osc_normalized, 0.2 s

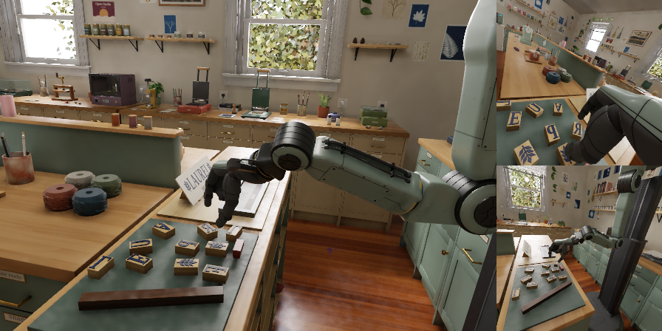R 536 -28 985, 34 0 -94, 64 -74 23, 35, tips 20 18 149, 20 92 150, 8 52 89, -13 49 80. Base. Camera 331 595 1305, 20 -93 -31, -97 -22 4

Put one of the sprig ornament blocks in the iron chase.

[-0.044, -0.004, -0.049, 0.082, 0.005, -0.221, 0.42, 0.000, 0.000, 0.000, -0.004, -0.006, -0.002, 0.000, 0.000, 0.007, -0.006, 0.000, 0.001, 0.000, 0.000, 0.000]
